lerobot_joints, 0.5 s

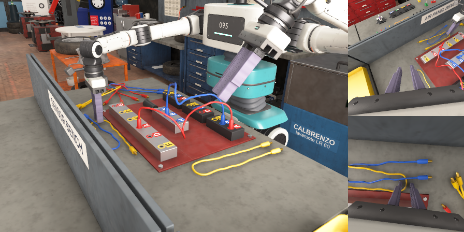R joints 82 14 -83 48 80 -89 38, 613 -146 897, 0 0 -100, -8 -100 0, 26. L joints 107 85 -82 109 99 -79 2, 482 384 1133, 51 -23 -83, -41 -91 0, 30. Torso joints 384. Base. Camera 896 838 1342, -49 -77 -41, -85 53 1
{"right_j1.pos": 81.6, "right_j2.pos": 13.9, "right_j3.pos": -82.5, "right_j4.pos": 48.0, "right_j5.pos": 80.4, "right_j6.pos": -88.5, "right_j7.pos": 38.3, "right_grip.pos": 20, "left_j1.pos": 107.4, "left_j2.pos": 84.8, "left_j3.pos": -82.1, "left_j4.pos": 109.0, "left_j5.pos": 99.1, "left_j6.pos": -78.9, "left_j7.pos": 1.8, "left_grip.pos": 23, "t1.pos": 383.9, "forward.pos": 0.0, "left.pos": 0.0, "turn_left.pos": 0.0}

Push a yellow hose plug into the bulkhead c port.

{"right_j1.pos": 81.3, "right_j2.pos": 13.8, "right_j3.pos": -82.6, "right_j4.pos": 47.7, "right_j5.pos": 80.3, "right_j6.pos": -88.2, "right_j7.pos": 38.1, "right_grip.pos": 0, "left_j1.pos": 107.4, "left_j2.pos": 84.8, "left_j3.pos": -82.1, "left_j4.pos": 109.0, "left_j5.pos": 99.1, "left_j6.pos": -78.9, "left_j7.pos": 1.8, "left_grip.pos": 23, "t1.pos": 383.9, "forward.pos": -0.1, "left.pos": 0.0, "turn_left.pos": 0.0}
